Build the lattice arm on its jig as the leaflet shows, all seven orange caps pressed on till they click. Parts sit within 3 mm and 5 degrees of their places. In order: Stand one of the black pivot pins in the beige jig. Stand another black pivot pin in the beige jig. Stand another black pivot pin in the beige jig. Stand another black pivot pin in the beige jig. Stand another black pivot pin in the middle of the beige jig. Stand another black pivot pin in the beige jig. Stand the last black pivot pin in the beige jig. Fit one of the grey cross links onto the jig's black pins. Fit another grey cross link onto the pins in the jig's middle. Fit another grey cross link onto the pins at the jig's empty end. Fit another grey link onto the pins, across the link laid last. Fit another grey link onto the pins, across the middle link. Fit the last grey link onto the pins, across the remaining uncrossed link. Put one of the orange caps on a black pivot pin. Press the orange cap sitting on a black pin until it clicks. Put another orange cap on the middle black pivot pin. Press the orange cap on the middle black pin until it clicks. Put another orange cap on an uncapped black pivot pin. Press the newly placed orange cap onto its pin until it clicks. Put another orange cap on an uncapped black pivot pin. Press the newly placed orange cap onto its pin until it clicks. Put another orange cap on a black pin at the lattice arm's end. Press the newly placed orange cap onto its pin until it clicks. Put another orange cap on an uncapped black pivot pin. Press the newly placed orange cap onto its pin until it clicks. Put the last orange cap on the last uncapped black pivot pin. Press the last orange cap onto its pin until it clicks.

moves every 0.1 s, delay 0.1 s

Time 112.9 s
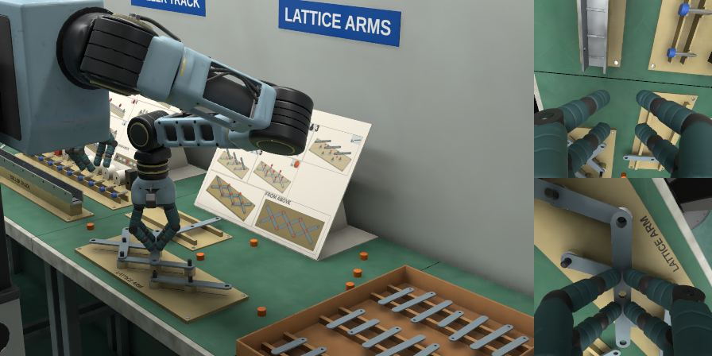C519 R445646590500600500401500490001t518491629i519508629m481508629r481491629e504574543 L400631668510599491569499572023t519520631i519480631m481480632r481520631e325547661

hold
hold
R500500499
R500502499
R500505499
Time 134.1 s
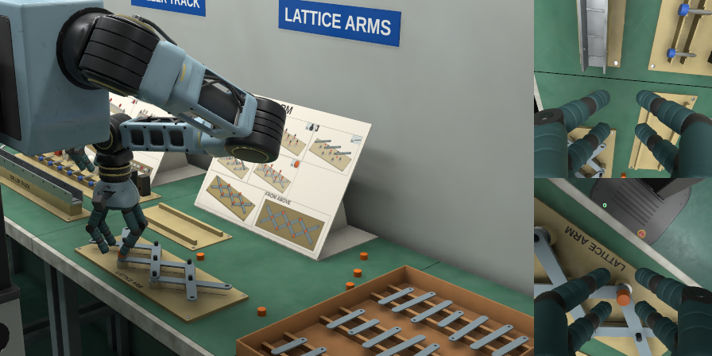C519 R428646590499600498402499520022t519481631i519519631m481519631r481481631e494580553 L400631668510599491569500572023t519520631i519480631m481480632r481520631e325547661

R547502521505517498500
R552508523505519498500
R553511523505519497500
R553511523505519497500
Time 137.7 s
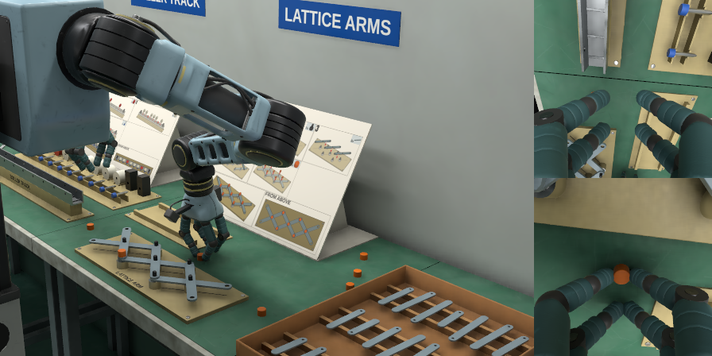C519 R468659612509599510425500566011t519485630i519513631m481506630r481494630e500579544 L400631668510599491569500572023t519520631i519480631m481480632r481520631e325547661

R499499498
R496492495m500490495
R490483491500498500500
R479475483500496500500
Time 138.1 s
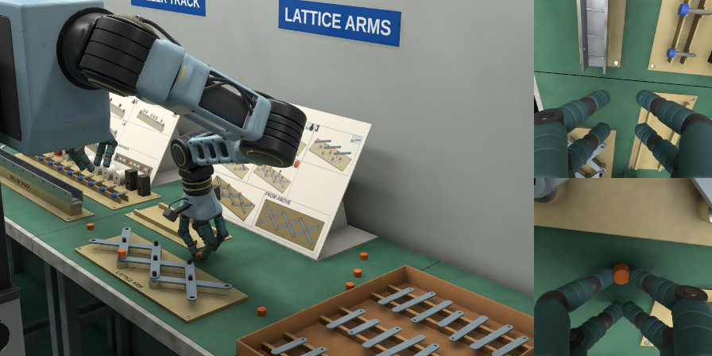C519 R468658611509599511425500566011t519485630i519512631m481506630r481494630e500579543 L401631668510599491569500572023t519520631i519480631m481480632r481520631e325547661

R469473475500495500500
R461475469500493500500
R459479467500493500500
R464486471499494500500e499500500
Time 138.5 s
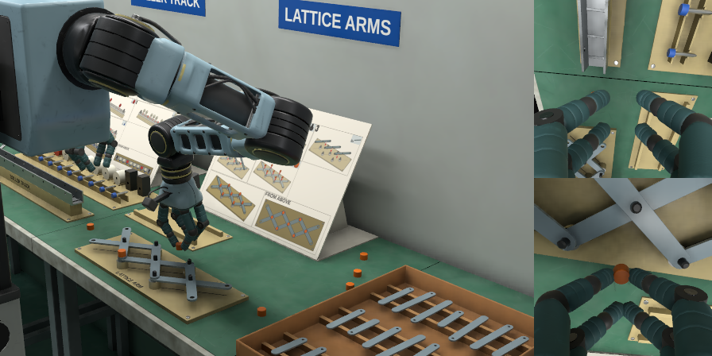C519 R457649602508599512420499560011t519485630i519512631m481506630r481494630e503577541 L400631668511599491569500572023t519520631i519480631m481480632r481520631e325547661

R472493477499495500500e498501503
R483497487
R492499493
hold
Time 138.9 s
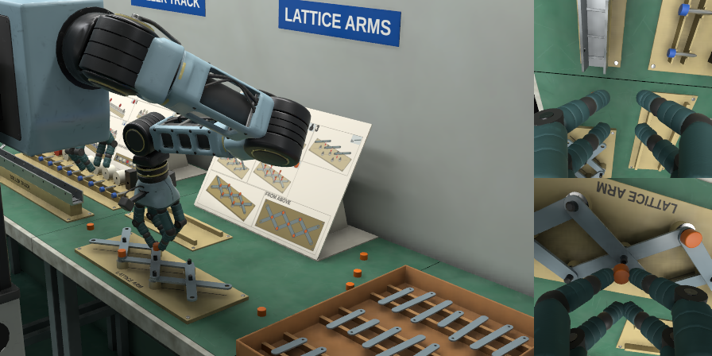C519 R448646595508599512417500556011t519485630i519512631m481506630r481494630e502578541 L400631668510599491569500572023t519520631i519480631m481480632r481520631e326547661

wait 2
R500500499
R499502499
R499504500
R499506500
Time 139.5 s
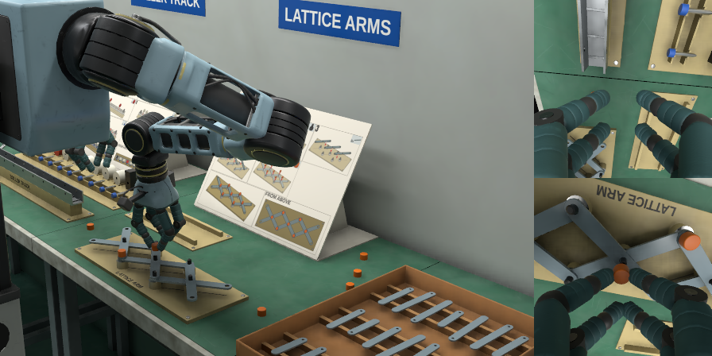C519 R448646595508599511417500556011t519485630i519512631m481506630r481494630e502578541 L400631668510599491569499572023t519520631i519480631m481480632r481520631e325547661

R500507499
R500507499
R500506499
R499506499
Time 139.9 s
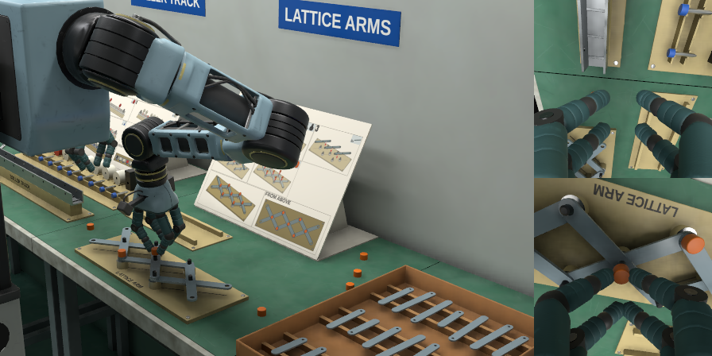C519 R448649595508599511417500556011t519485630i519512631m481506630r481494630e501579541 L400631668510599491569499572023t519520631i519480631m481480632r481520631e325547661

R499506498
R500505498t500506498i500488495m500492496r500508496
hold
hold
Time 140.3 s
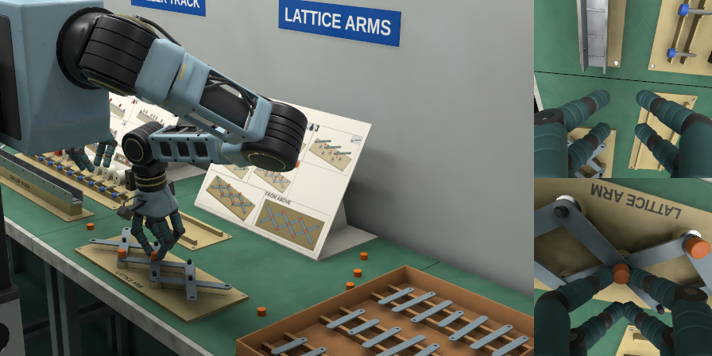C519 R447651595508599511417500556011t519485630i519512631m481506630r481494630e501580541 L400631668510599491569499572023t519520631i519480631m481480632r481520631e325547661

hold
R500500499t500504499i500493498m500495498r500505498
Rt500501500i500499500m500499500r500501500
Rt500498500i500502500m500502500r500498500
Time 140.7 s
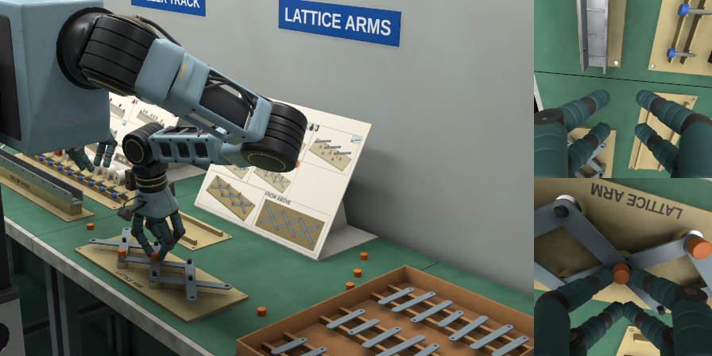C519 R448651595508599511417500556011t519485631i519512631m481506630r481494630e501580541 L400631668510599491569499572023t519520631i519480631m481480632r481520631e325547661

Rt500496500i500504500m500504500r500496500
hold
R500498499
R500494498t500501500i500502500m500507500r500493500
